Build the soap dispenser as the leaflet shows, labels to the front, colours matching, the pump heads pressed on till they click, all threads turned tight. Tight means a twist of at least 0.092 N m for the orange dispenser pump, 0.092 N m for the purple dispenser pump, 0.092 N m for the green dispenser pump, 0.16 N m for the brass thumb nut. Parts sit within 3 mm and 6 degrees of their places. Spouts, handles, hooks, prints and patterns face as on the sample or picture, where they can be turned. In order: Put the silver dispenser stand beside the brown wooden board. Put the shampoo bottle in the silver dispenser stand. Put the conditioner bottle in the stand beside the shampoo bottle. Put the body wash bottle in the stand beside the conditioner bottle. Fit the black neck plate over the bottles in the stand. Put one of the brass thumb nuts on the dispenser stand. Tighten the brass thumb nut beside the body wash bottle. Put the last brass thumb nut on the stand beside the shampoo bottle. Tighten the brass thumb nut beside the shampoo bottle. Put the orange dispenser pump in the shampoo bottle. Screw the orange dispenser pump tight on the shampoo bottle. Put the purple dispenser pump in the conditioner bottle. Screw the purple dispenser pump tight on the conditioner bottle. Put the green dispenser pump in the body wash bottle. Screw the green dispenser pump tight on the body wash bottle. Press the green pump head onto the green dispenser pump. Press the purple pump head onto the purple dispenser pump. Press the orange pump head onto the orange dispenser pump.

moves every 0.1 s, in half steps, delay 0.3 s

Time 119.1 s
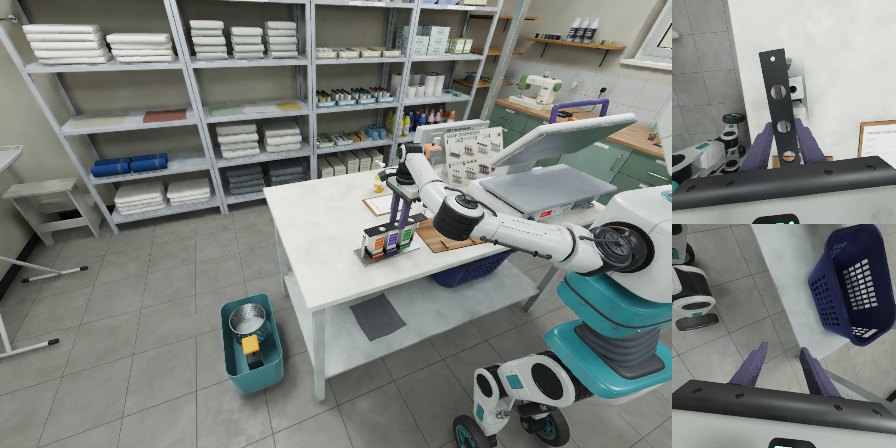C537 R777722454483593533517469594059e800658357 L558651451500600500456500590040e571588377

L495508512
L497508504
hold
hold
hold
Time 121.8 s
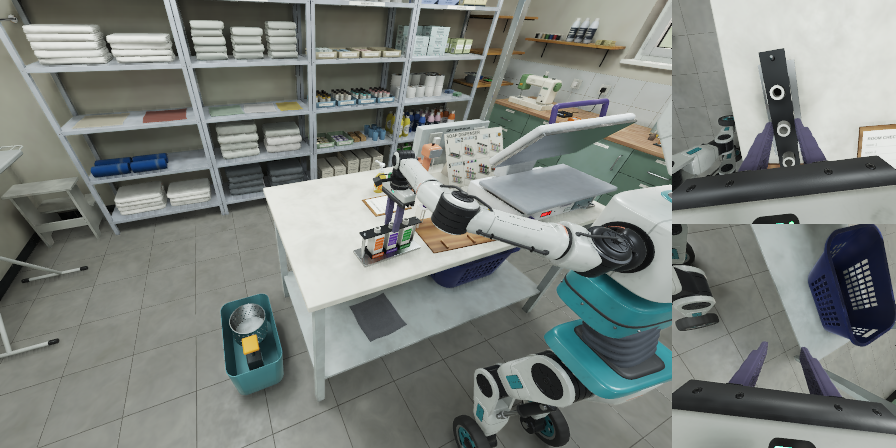C537 R777722454483593533517469594059e800658357 L556660456500600500456500590049e571590382

L500484500
L503470501
L508458502500504500500
L523456505500510500491
L547466511500520500500
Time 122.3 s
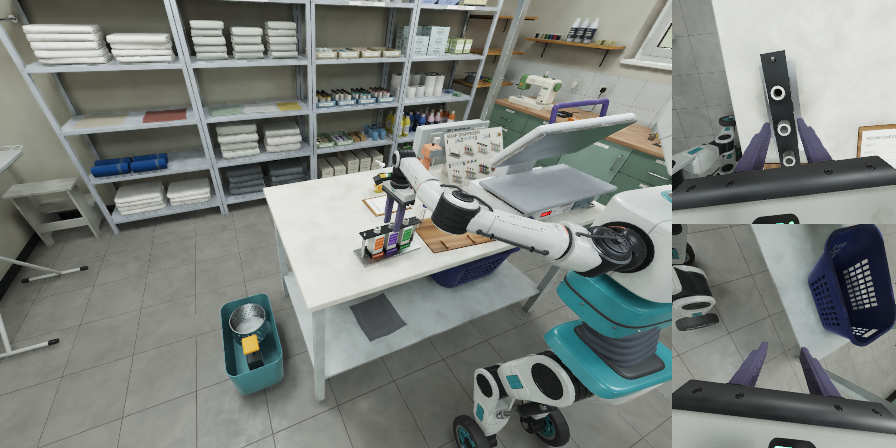C537 R777722454483593533517469594059e800658357 L556657456499600500456500590049e572589382

L570478516500530500500
L593490520500540500500e507484512
L608498523499546498500
L611500524499548498500
L611500524499548498500
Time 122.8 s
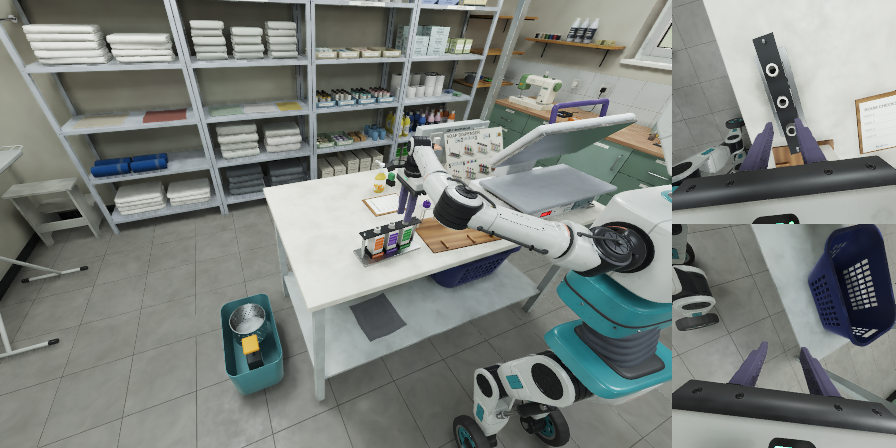C537 R777722454483593533517469594059e800658357 L575649460499600500483500599040e573586384

L611500524499548498500
L611502524499548498500e523484547
L611508524501548497500
L608514523502548499500
L606524522501548497500
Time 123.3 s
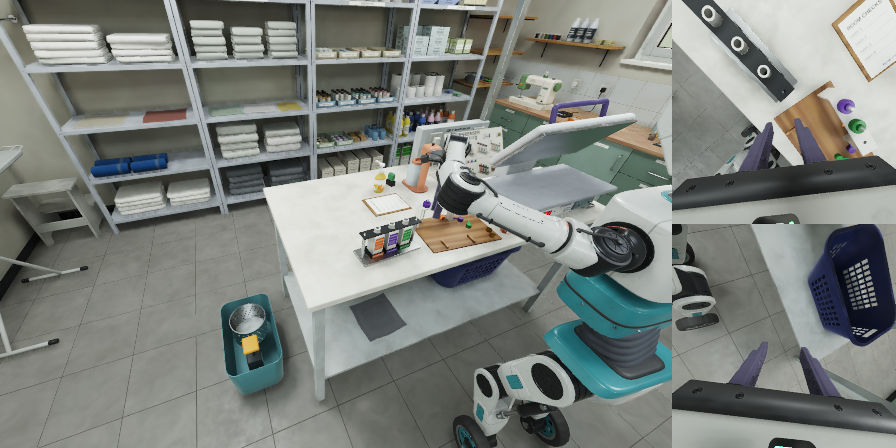C537 R777722454483593533517469594059e800658357 L603649466499600499525501597040e578582395

L604532523499548498500
L604536523500548500500
L604538523502548499500e550506562
L604538523501548497500
L604538523501548497500
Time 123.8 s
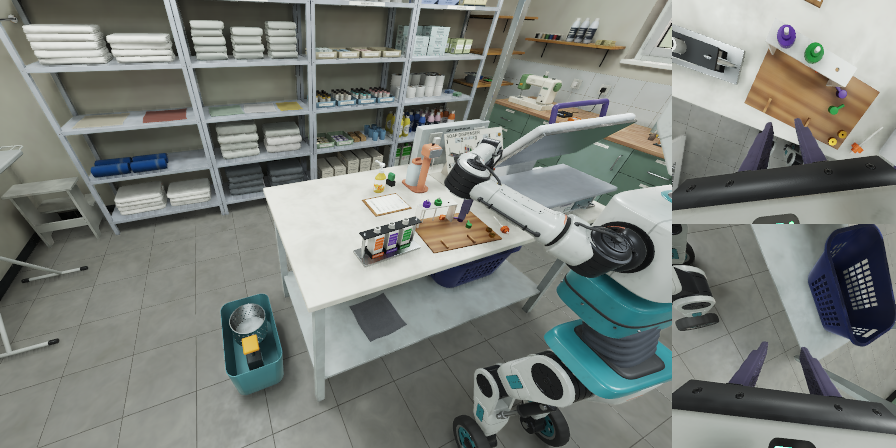C537 R777722454483593533517470594059e800658357 L633656472499600499567501575040e588583413

L604540523502546499500
L597540520502544499500
L580542518502540499500
L560542513501532497500
L534536509499520498500
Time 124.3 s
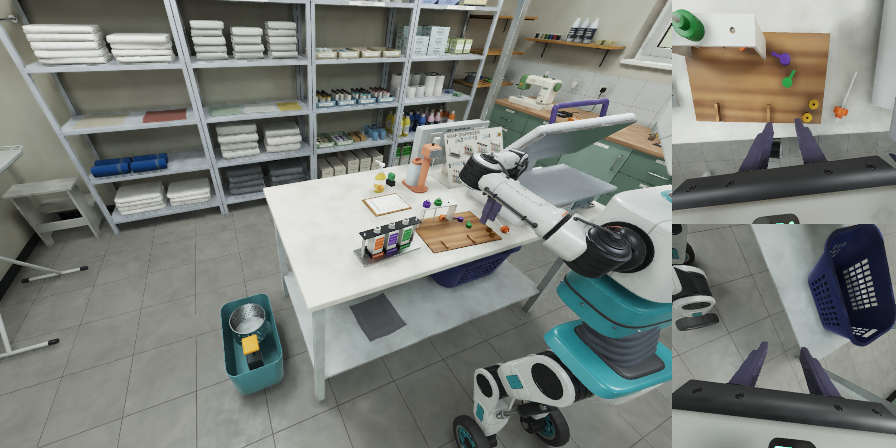C537 R777722454483593533517469594059e800658357 L662667478499600500593501537040e606587429

L514524504500510500500
L505510502
hold
hold
hold
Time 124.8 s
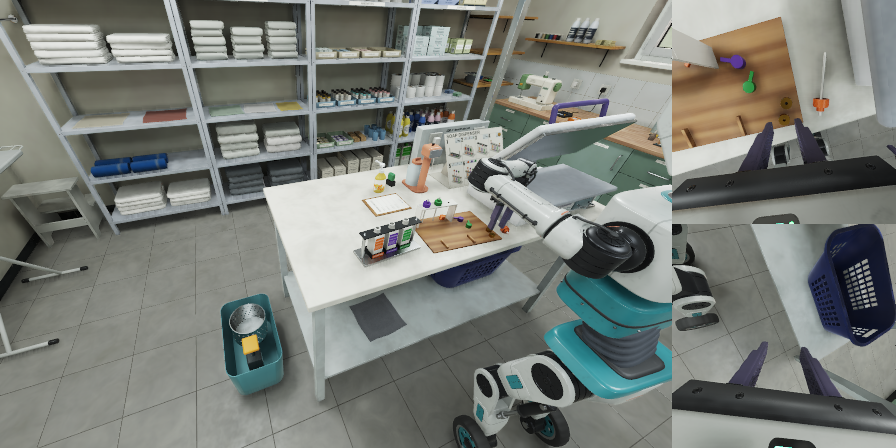C537 R777722454483593533517469594059e800658357 L671675480500600500598500520040e613592434

hold
L498510501
L497518499
L499526498
L500532500
L500534500
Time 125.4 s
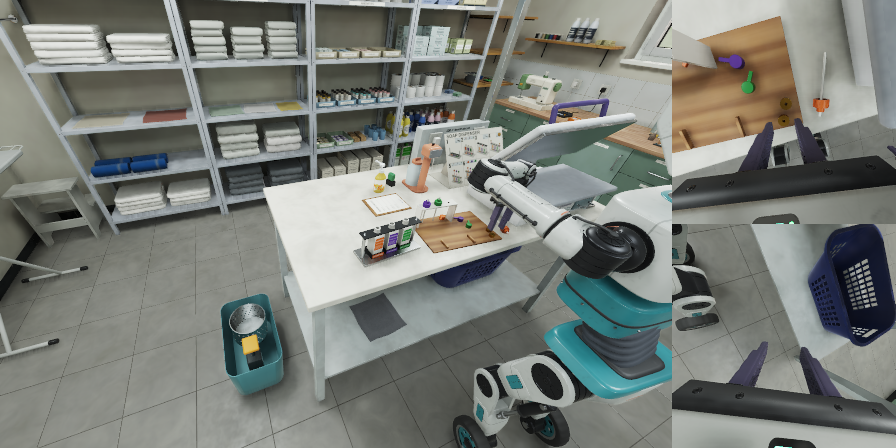C537 R777722454483593533517469594059e800658357 L670678480500600500598500521040e613594434

L500532500
L500524500
L500518500
hold
hold
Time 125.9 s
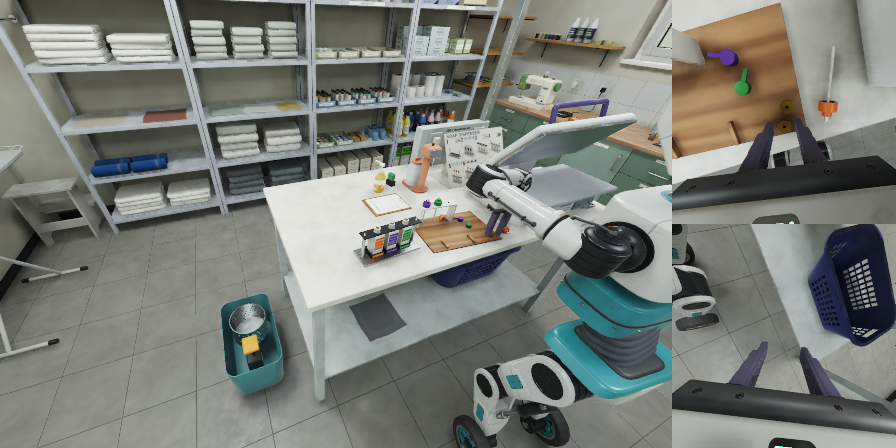C537 R777722454483593533517469594059e800658357 L670685480500600500598500521040e614598435

L500498500502500499460
hold
L500500500
hold
hold
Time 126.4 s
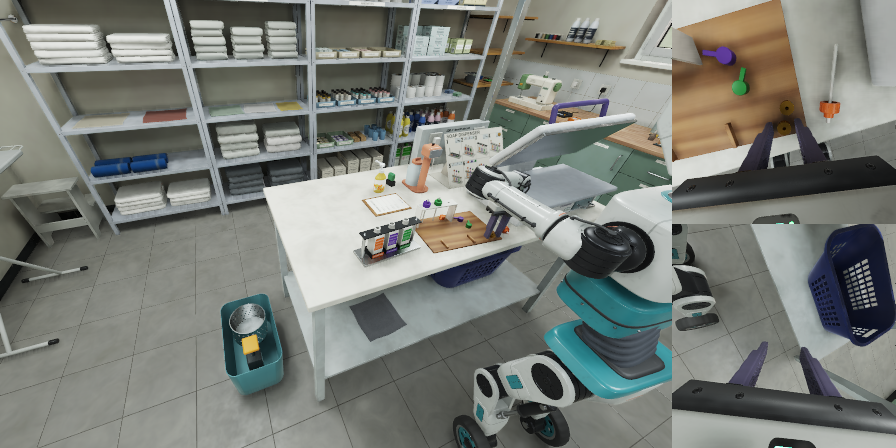C537 R777722454483593533517469594059e800658357 L670686480500600500598499521040e613598435

hold
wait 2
L498488501
L495476498
L479464495500498500500
L458458491498496501500e469466481
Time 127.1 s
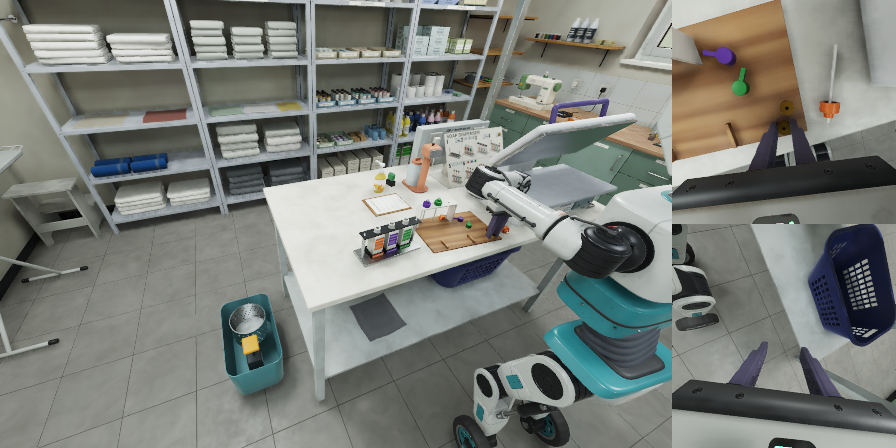C537 R777722454483593533517469594059e800658357 L670686480500600500598500521023e613598435

L433456486498494501500e450466468
L412458482500494500500
L400460480500492500500
L395462480498490501500
L395464480498492501500
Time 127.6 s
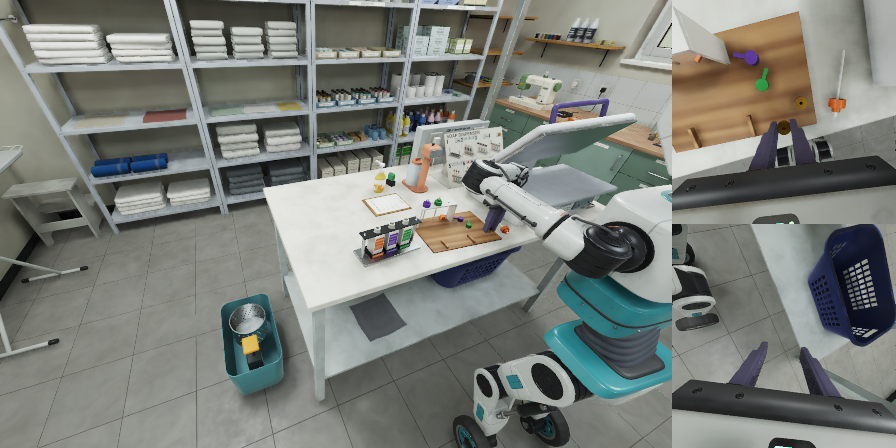C537 R777722454483593533517470594059e800658357 L656674477500600501597500525023e602591427

L395464480500492500500
L394464478500492500500
L394464478498492501500
L395462480498492501500e465488440
L395462480498490501500
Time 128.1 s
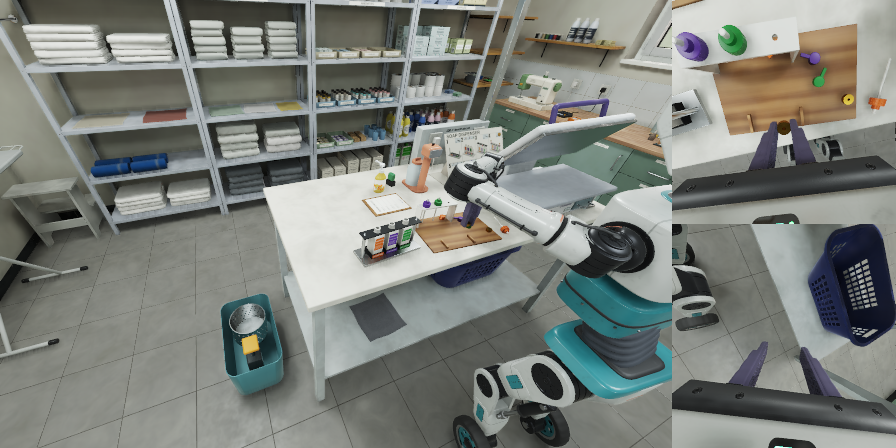C537 R777722454483593533517469594059e800658357 L629665472501600501595499532023e584588409

L394464478498490501500
L396466481501492502500
L405474486501494502500
L422482490500494500500
L446496498498494501500
